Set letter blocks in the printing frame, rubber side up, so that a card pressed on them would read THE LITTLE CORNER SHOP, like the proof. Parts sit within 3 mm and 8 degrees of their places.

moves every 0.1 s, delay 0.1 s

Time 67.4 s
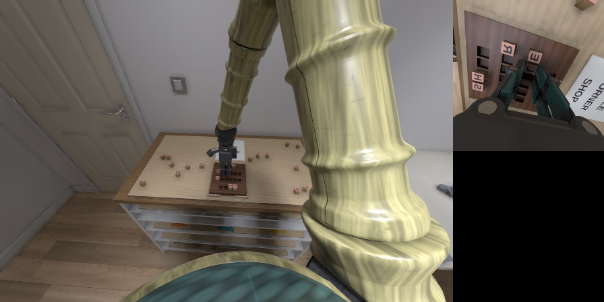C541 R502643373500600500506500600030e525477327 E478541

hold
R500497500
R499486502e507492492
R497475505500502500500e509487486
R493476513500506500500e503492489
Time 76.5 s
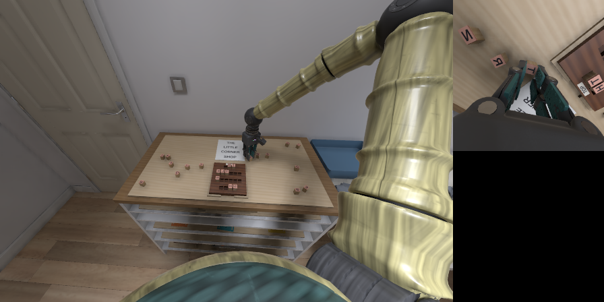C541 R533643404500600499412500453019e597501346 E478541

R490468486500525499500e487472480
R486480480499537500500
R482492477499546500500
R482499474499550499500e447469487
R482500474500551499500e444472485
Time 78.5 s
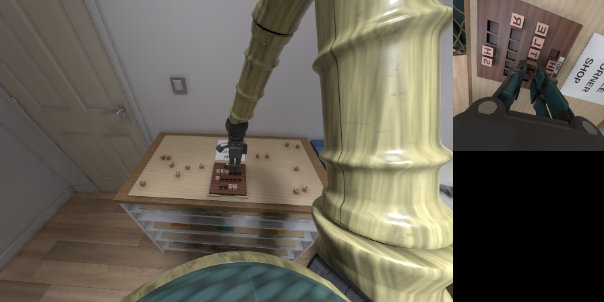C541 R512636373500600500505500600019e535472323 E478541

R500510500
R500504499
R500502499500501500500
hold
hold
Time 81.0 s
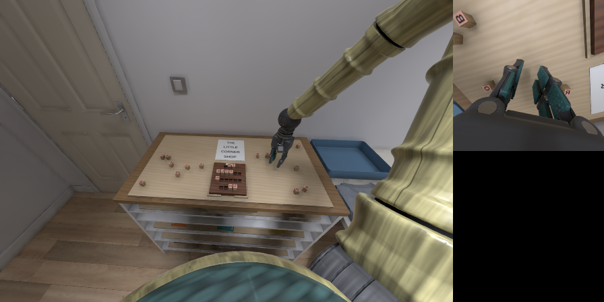C541 R568634383499600500420500561030e601479320 E478541

R552504509501474500500e547520485
R543507507500478499500e524512494
R529512506500484498500e502505505
R517515504500490499500e491502512
R507510501
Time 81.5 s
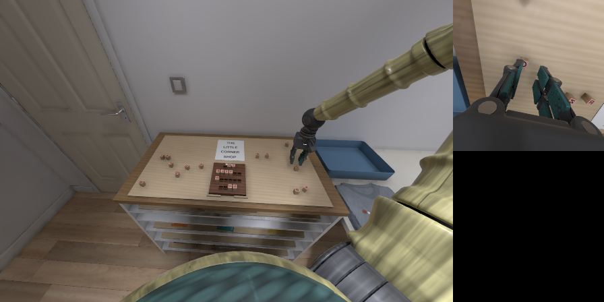C541 R593637387499600500402499521030e621488315 E478541

R502503500
hold
hold
hold
R499499499
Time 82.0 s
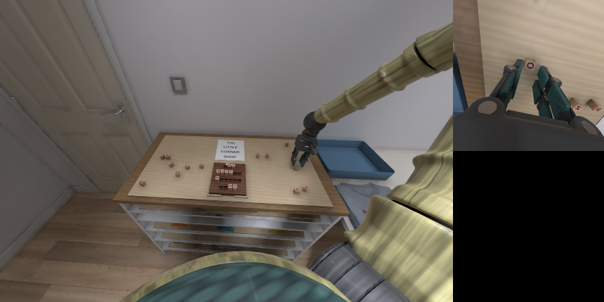C541 R595640388500600500402500518030e619489317 E478541

hold
R499498499
hold
hold
hold
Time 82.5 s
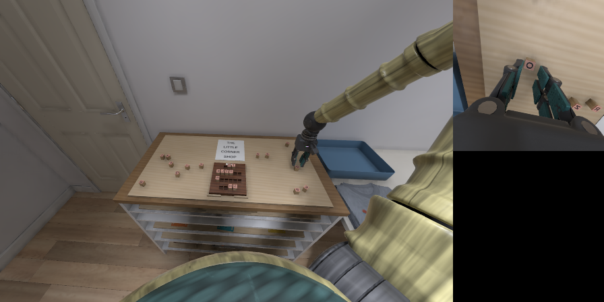C541 R595640388500600500402500518030e619488317 E478541

R500507499
R501513498
R501512499
R500506500500500500470
R500502499
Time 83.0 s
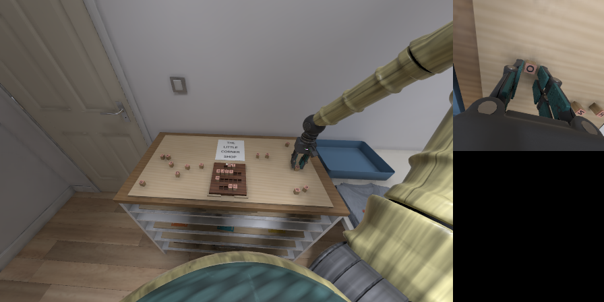C541 R596644387500600500402500518030e619490319 E478541

hold
hold
R499497500
R497486499501499500500
R493473497501497500500
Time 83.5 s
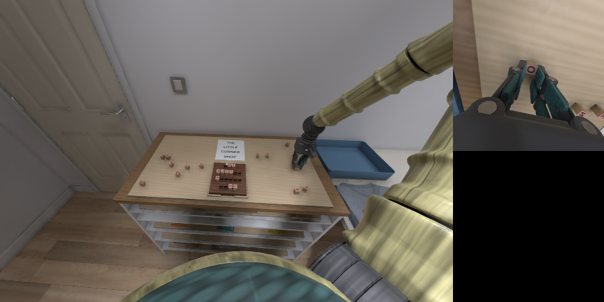C541 R596644387500600500402500518019e619490320 E478541

R482466493500492499500e486478482
R470467490500486499500e482477484
R455480485499478500500e484485492
R445493480499472501500e487493501
R441501478499470501500e487497507
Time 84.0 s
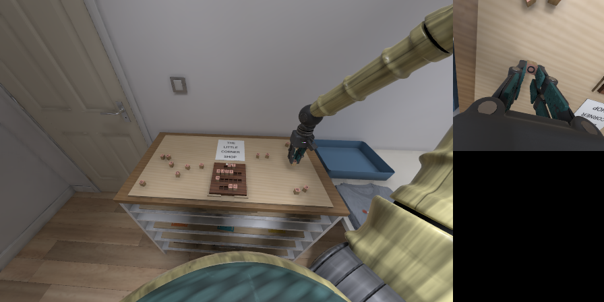C541 R583630383501600500400501497019e613480312 E478541

R439501478500470501500e487499510
R439499478500470501500e485499512
R438499478500470501500e483500514
R438500478500470501500e482502516
R439501479499470501500
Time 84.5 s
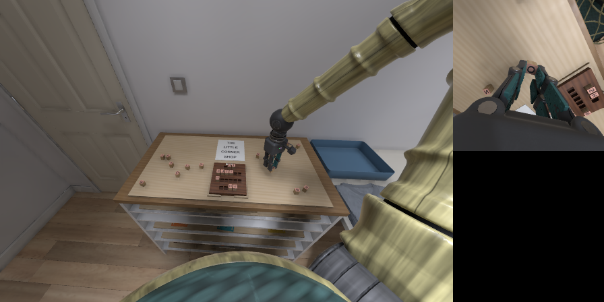C541 R551630371501600500417501444019e602478318 E478541

R440500479499470502500e485508521
R439500478500470502500e484510523
R439500478500470502500e476508523
R440500479499470501500e469507523
R446502481499474501500e470508521
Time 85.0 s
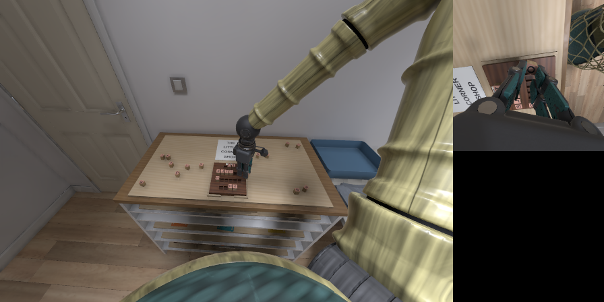C541 R519630359501600500459501409019e588480328 E478541

R455505484500478501500e472508519
R468510489500484502500e475508517
R480513493499490502500e481507514
R490509497e490505509
R497503500500499500500e498503504
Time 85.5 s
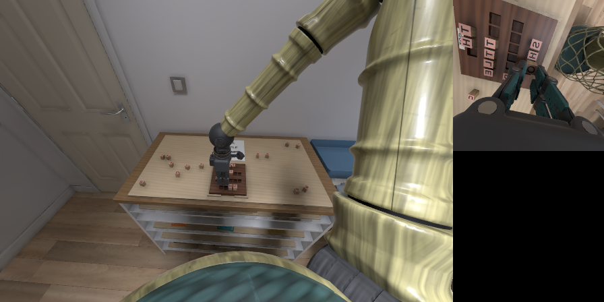C541 R498634351500600500494500400019e572483337 E478541

hold
hold
hold
hold
R500500500
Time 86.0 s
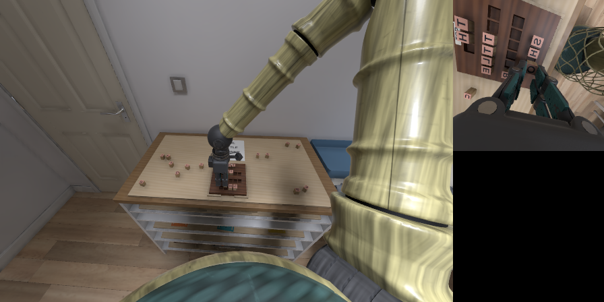C541 R497635351500600500495500400019e572484338 E478541

R501501500
hold
hold
hold
R500508500
R500515500
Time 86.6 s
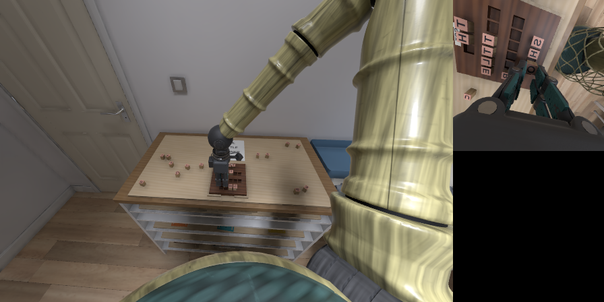C541 R498635351500600500495500400019e572484338 E478541

R499516500
R500510500
R500504500
hold
hold
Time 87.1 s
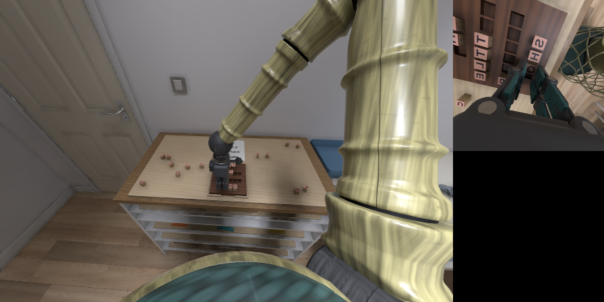C541 R498641352500600500495500400019e566485341 E478541

R500503499
R500506499500500500511
R500505500
hold
hold
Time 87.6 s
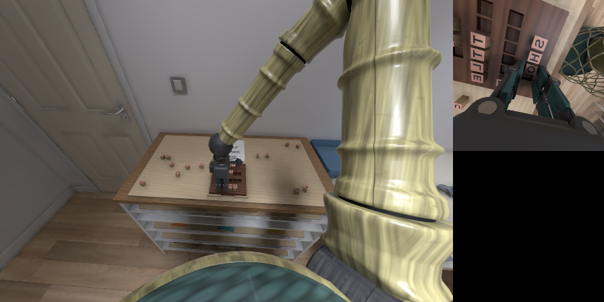C541 R498643352500600500495500400030e565486342 E478541

R499497500
R497486501501498500500
R494476503501495500500e522496493
R487477508500487500500e522505502
R478486515499478500500
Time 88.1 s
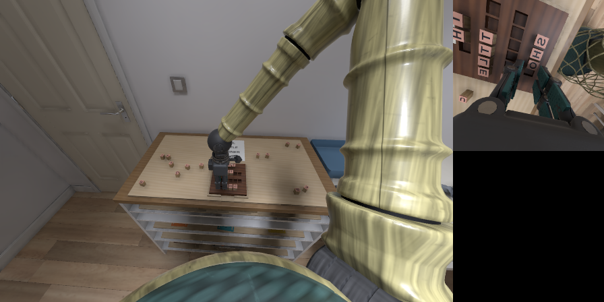C541 R497637352500600501498501400030e569485340 E478541

R466496523499467500500
R457500528500458500500
R454501530500455501500e489535532
R455500531500455501500e487537531
R454501532500454501500e483536529
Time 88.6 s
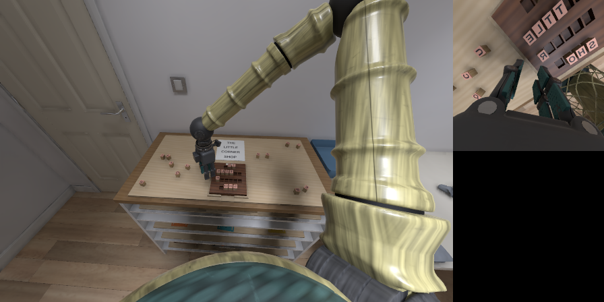C541 R478634364501600500557500418030e568497352 E478541

R453501531500453501500e478534526
R453501530500454501500e476533523
R453500531500454501500e474533521
R454501531501454501500e472533519
R454501531501454501500e471532517
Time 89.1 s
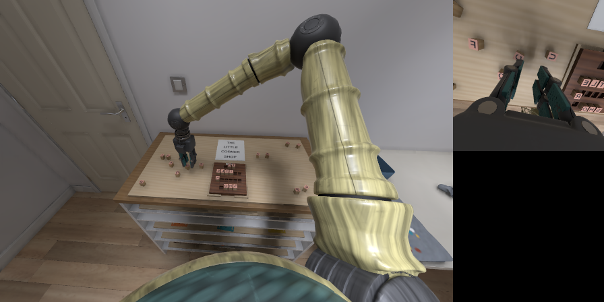C541 R454633381501600499599499489030e556516366 E478541

R453501531500454501500
R454501530500455501500
R459504526501460501500
R465507522501466501500e473528507
R476514516501476501500
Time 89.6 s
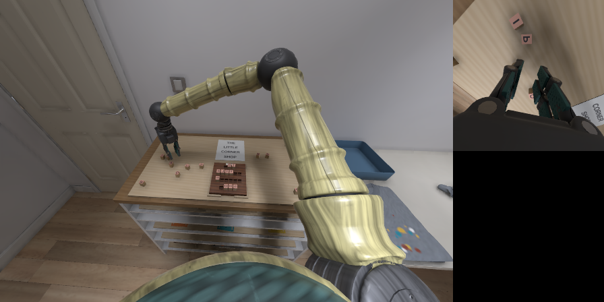C541 R430634396501600499576500565030e539532372 E478541

R485518510500485501500
R493512504501493501500
R497504501501498501500
hold
hold
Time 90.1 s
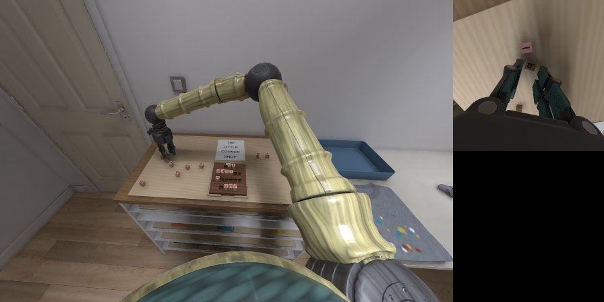C541 R422640401500600500557500582030e532541375 E478541

R500507500500499500500
R500513499
R500513499
R500507500500500500470
hold
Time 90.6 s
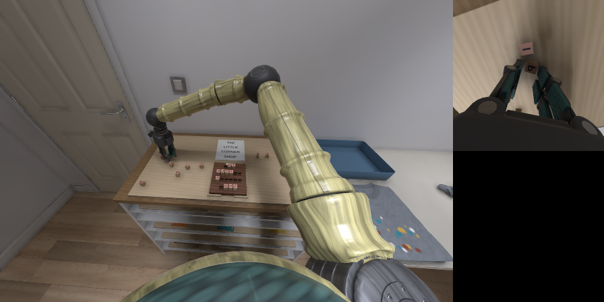C541 R422644401500600500556500583030e531543375 E478541

hold
hold
R500498499
R501486498500502500500
R504473496500505500500e509485497
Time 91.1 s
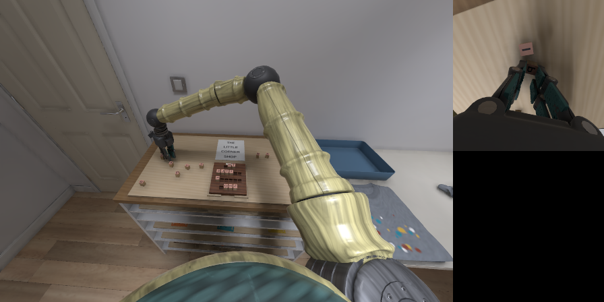C541 R422644401500600500556500583019e531543375 E478541

R512465491501513500500e517476495
R521469485500522500500
R531480478500533500500
R539492472499542499500e531468489
R542499469499545499500e532470488
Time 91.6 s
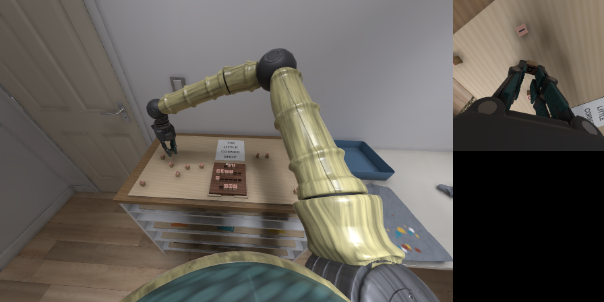C541 R431631395499600501580500560019e541529372 E478541

R543500469499545499500e530470486
R543500469499546499500e528469484
R543499468500547499500e526468482
R543499468500546499500
R543500469499546499500
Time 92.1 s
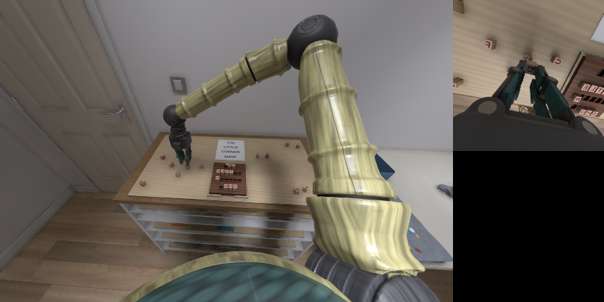C541 R454630379500600501598501480019e557513364 E478541

R542500469499546499500e520468475
R543500469500546499500e518468473
R543499469500546499500
R542499469499546499500
R536502473499540499500
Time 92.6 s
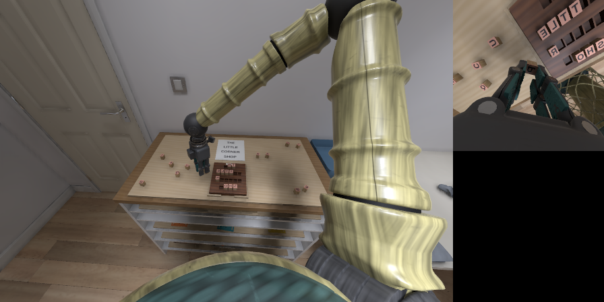C541 R477630362499600501549501413019e568494349 E478541

R530505478500533499500e501477478
R522509484500524499500e496486487
R514512490499515499500e491493494
R506509495499507499500e492498498
R501503499500502500500e497499500
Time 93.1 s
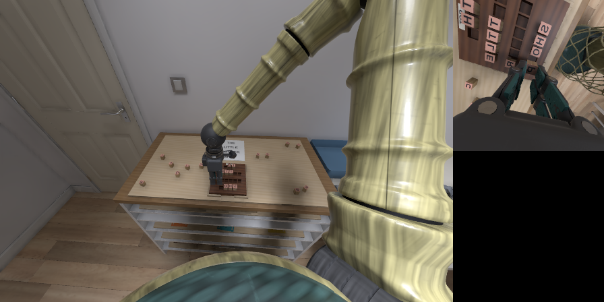C541 R492634352500600500497500400019e568484340 E478541

R500500500e500499500
hold
hold
hold
R499509500500501500500
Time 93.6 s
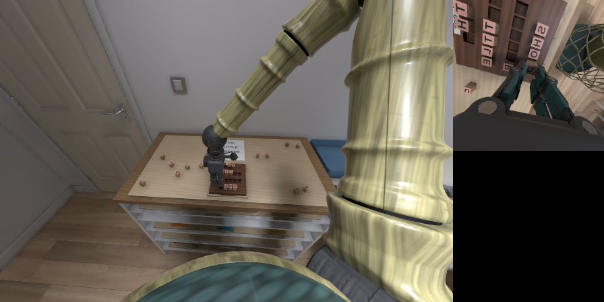C541 R492635352500600500495500400019e567484339 E478541

R499517500
R499517500
R499511500
hold
R500501500
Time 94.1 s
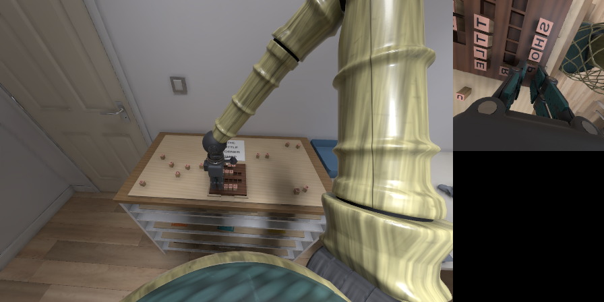C541 R492641352500600500494500400019e561485342 E478541

R500500500
hold
hold
R500502499
R500505500500500500511e497503503
Re498503503
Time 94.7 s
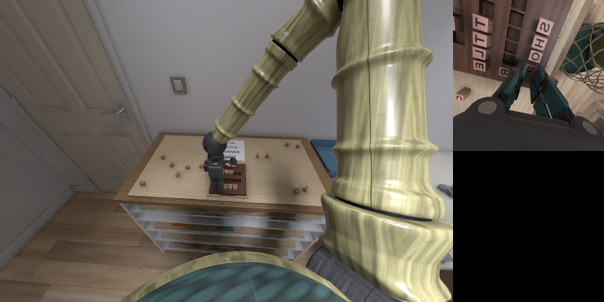C541 R492642352500600500494500400019e560486342 E478541

hold
R500500499
R499498499
R497487500500499500500
R493475500500497500500
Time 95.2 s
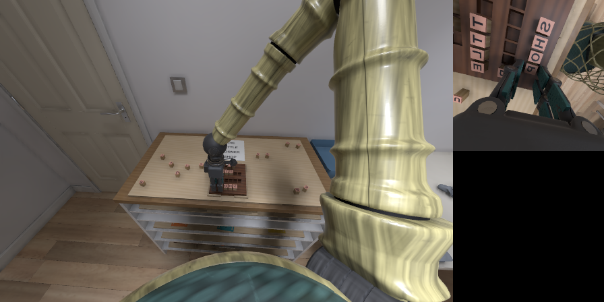C541 R492643352500600500494500400030e560486343 E478541

R482476500500492500500e510499498
R469486501500486500500e495507508
R452496502500479500500e477514516
R440499502500474500500e465519521
R436500501500471500500e462523522
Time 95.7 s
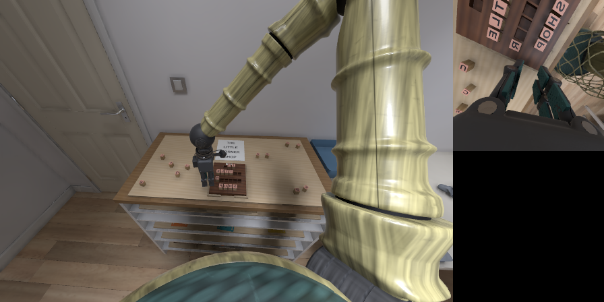C541 R479634352500600500515500401030e559487344 E478541

R436500502500471500500e461525521
R435501502500471501500
R435500503500471501500
R435500502500471501500
R435500502500471501500e459530515
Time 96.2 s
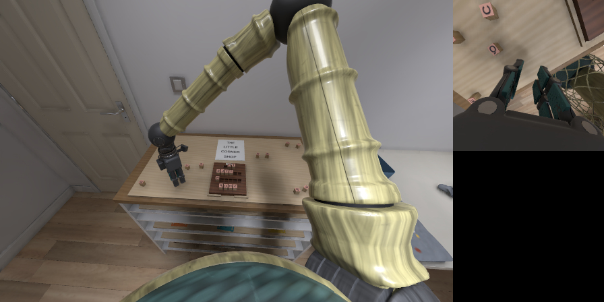C541 R445634353501600500563499422030e538500354 E478541

R435501502500470501500e459532513
R436502503500471501500e458532509
R443504502500474501500e461530506
R453507501500479501500
R467514501500485502500
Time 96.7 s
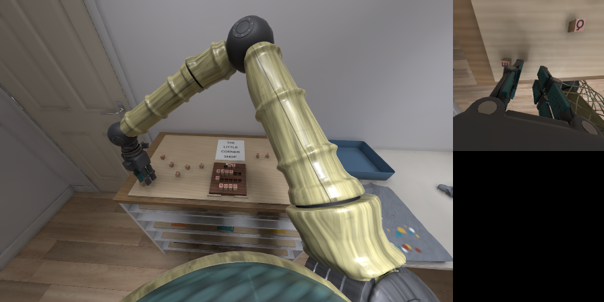C541 R412634354501600500593499464030e515516359 E478541

R480518501501490501500
R491513501
hold
R500500500500500501500
hold
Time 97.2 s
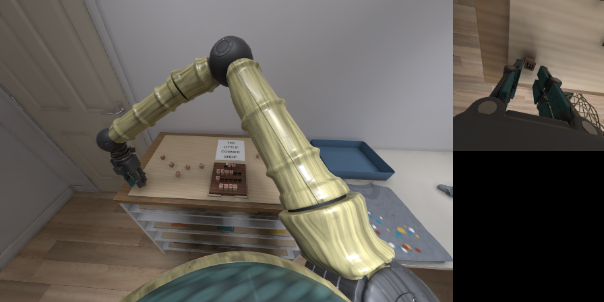C541 R401640354501600500598499480030e506524360 E478541

R500502501
R499508500500502500500
R498514500500503500500
R498513500
R498507500500501500470
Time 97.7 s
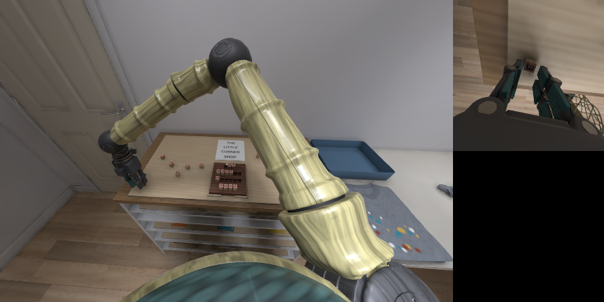C541 R401643354500600500598500478030e505525360 E478541

hold
hold
hold
R500498500
R502486500500502500500e507494500
